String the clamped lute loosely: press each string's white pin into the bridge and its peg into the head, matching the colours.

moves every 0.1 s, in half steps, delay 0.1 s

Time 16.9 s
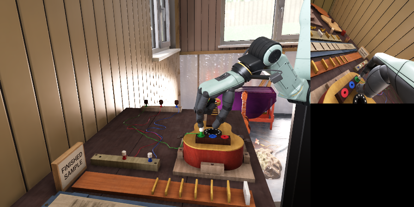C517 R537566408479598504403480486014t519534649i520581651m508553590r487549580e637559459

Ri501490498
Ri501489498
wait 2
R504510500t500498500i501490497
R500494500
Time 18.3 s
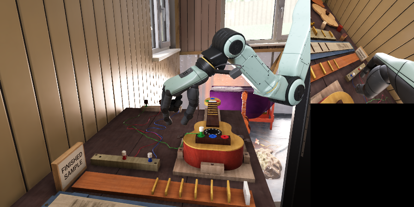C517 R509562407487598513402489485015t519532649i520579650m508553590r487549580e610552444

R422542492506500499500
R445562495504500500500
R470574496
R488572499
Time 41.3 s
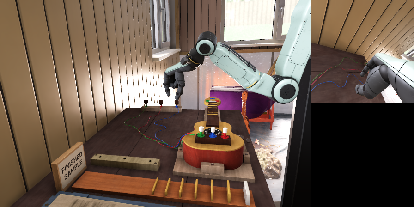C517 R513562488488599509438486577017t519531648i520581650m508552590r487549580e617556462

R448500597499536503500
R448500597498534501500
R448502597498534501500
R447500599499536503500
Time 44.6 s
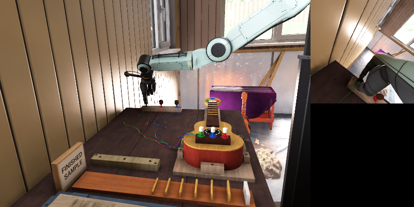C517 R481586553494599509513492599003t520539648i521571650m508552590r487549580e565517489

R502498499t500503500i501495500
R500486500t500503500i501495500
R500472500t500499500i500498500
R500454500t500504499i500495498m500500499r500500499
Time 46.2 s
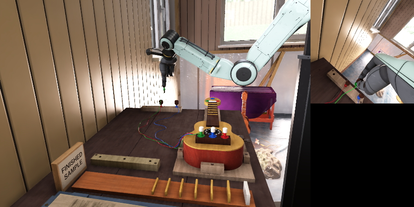C517 R510560541492599508505492600000t519543648i522564650m508553578r487550570e590543480

R604502459499492498500
R602502460499492498500
R602502460501492497500
R604504459501492497500
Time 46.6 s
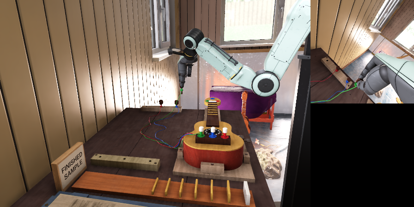C517 R532560531492599508498492600000t519543648i522564650m508554576r487551568e610553473

R602504458499492498500
R594506461499492498500
R580512468499494498500
R548522480
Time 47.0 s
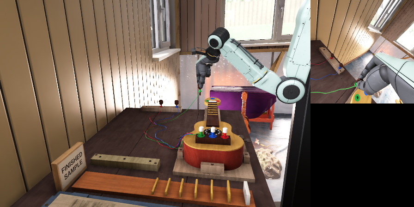C517 R554560522491599508492491599000t519543648i522564650m508554576r487551568e631558466

R519526493
R504518498
R498508501499500498500
hold
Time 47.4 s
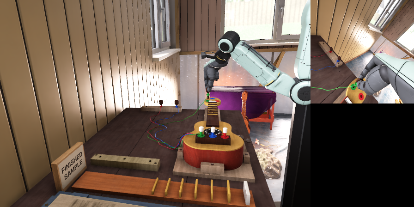C517 R561565519492599507491492599000t519543648i522564650m508554576r487551568e640559463

hold
R502500499
hold
hold
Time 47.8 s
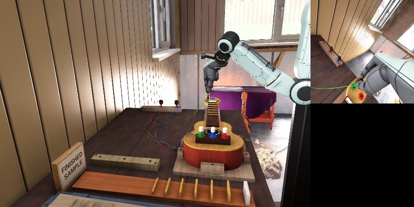C517 R560565519492599507491492599000t519543648i522564650m508554576r487551568e639559463

Rt503512497r500501499
hold
hold
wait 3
R501506502
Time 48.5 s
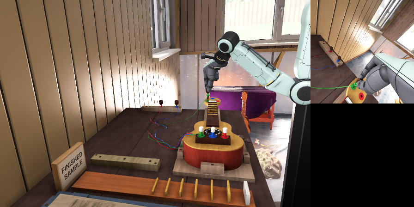C517 R560565519492599507491492599000t520543648i522565650m508554576r487552567e639559463

R501512506
R501514506
R502514504
hold
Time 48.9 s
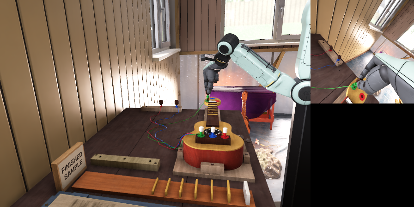C517 R561567520492599507491492599000t520543648i522565650m508554576r487552567e640559463

R500502500
hold
hold
R500506500t504518493i503483493m500500501r500500501
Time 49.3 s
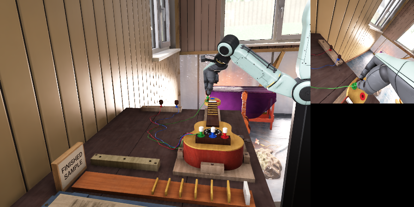C517 R561568520492599507491492599000t520543648i522565650m508554576r487552567e641559463

R500510500t505524491i504478490
R501512497i504477490
R501514497i504476490m500501499
R500516500t505524491
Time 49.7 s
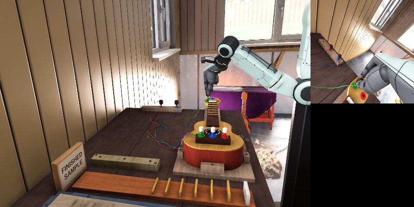C517 R561570520492599507491492599000t520544648i522564650m508554577r487552568e642559462

R500516500
R502518499
R501520497
R499518498
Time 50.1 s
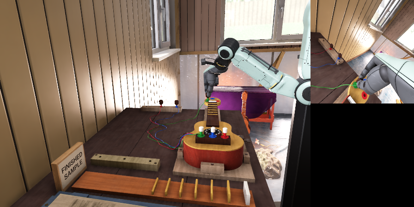C517 R561571520492599507491492599000t520544648i522564650m508555576r487552568e643559462

R500514500
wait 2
R500508500t502512496i502488495
R500504500t499500500i500499500
R500504500t500499500i500501500
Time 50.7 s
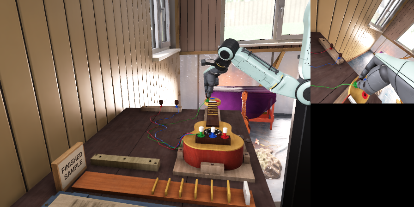C517 R561572520492599507491492599000t520544648i522564650m508555576r487552568e644559462

hold
Rt501500500i500501500
R500498500t501499500
R500488500t500495500i499505500m500500501
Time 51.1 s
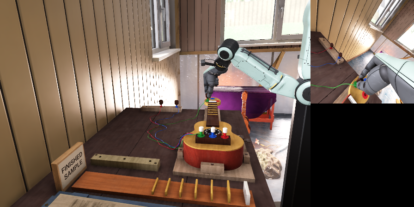C517 R561572520492599507491492599000t520542648i522566651m508555576r487552568e644559462

R498476501t500490500i499512499m500501504r500498505
R488462508499502498500i498513499m500499506r500497508
R472456515500508496500t500495500i499508500m500498509r500497508
R444472532499514494500t500499500m500499505r500499506
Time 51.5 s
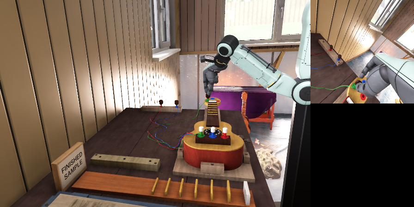C517 R560567521493599507491492599013t520533648i521576650m508555579r487550572e639559463

R422494545498518492500t500501500r500500504
R412504549500522491500m500500503r500500503
R414506548500522491500m500500503
R418506547501522493500
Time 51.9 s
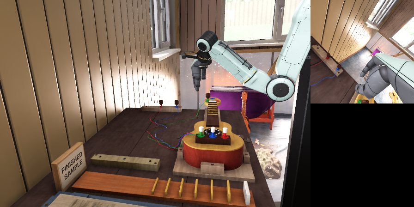C517 R545564530499600507504493600014t520533648i520579650m508553585r487549579e617555471

R422510547501520493500m499500502
R431528541499518494500
R443546533500514496500m500500502
R462558522501510497500m500500502
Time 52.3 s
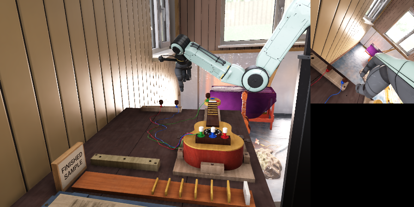C517 R529568540507600506519493598014t520533648i521579650m508553588r487548580e597547479

R479562512
R493552503
R499536498501500502500
R499518498
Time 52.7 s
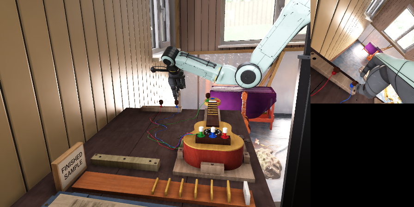C517 R523580543509599505524493597014t520533648i521579650m508553590r487548580e593544481

R500508500
hold
hold
hold
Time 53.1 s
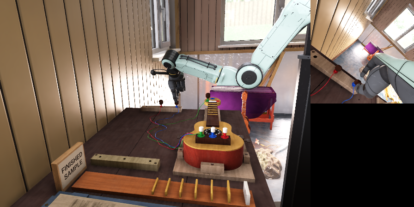C517 R523582543509599506524493597014t520533648i521579650m508553590r487548580e593545480

R502506499t500502500i500496500
R502512499t500504500i501494500
R502516499
R500516500t500504500i501494500
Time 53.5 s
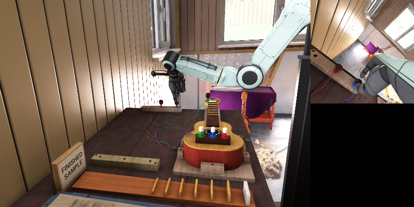C517 R523584543509599506524493597009t520536648i521575650m508553590r487548580e594545480

R500512500t499503500i500495500
R500506500t499503500i500494500
Rt499503500i500494500
Rt500504500i501494500
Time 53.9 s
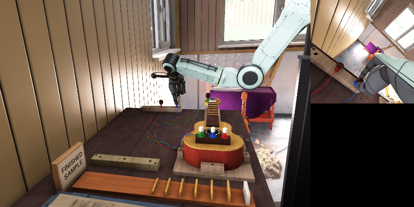C517 R523586543509599506524493597002t519539648i522568651m508553590r487548580e594545480

Rt501504500i501494499
R499498498t500502500i500498499
R499486498t501504499i501494498m500500499
R500472500t501509497i502490497m500499496r500500497
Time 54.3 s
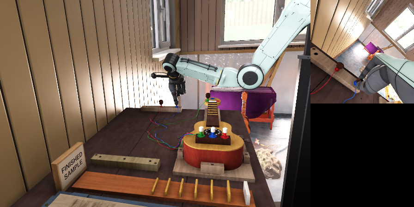C517 R523586543509599505524493597000t519541649i522565651m508553590r487548580e594545480

R500456500t501513496i502486495r500500496
R502442499m500500496
R504424498i502486495m500500496r500500497
R512410497500498500500t502513496i502487496m500500496r500500497
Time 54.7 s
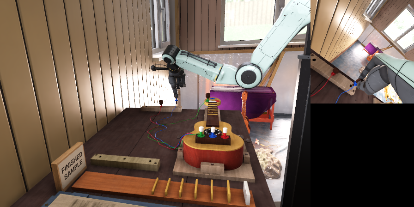C517 R523575543509599506524492597000t519542648i522563650m508552585r487548576e593544480

R533410491500492500500m500500496r500500497
R559422484500488500500m500500496r500501497
R580450477499484498500t503513496m500500496r500501497
R595476472499480498500
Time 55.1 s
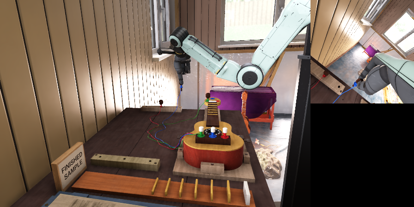C517 R532556540507600507517492598000t518542648i522563651m508552580r487549572e594545480

R601492471501478497500m501501497r500501497
R605500469501478497500
R605504469499478498500
R601506471499478498500m500501499r500502498
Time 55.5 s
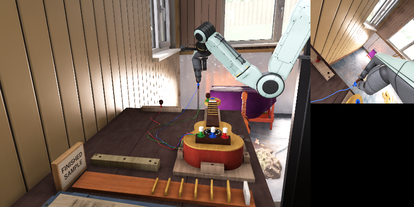C517 R554555533506599508501492600000t519542648i522563651m509553577r487550569e613554474

R578526477499484498500
R549548486499490498500
R522548494
R505538497
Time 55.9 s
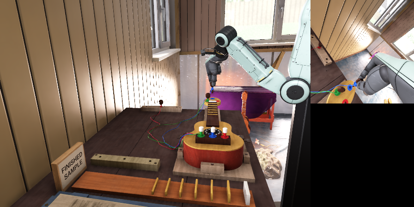C517 R568561529506599508489492599000t519542648i522563651m509554576r487552567e633558467

R500522500
hold
hold
hold
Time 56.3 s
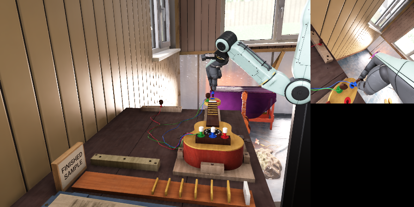C517 R568565529506599508490492599000t519542648i522563651m509554576r487552567e637559465

hold
R497502503
R497504508
R499506507
R499506503
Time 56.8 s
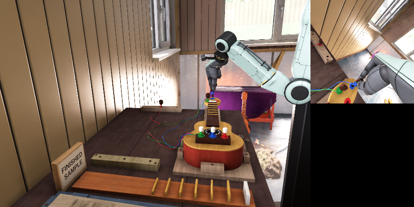C517 R568565530506599508490492599000t519542648i522563651m509554576r487552567e636559465

R500510500
R500514500
R501510502
hold
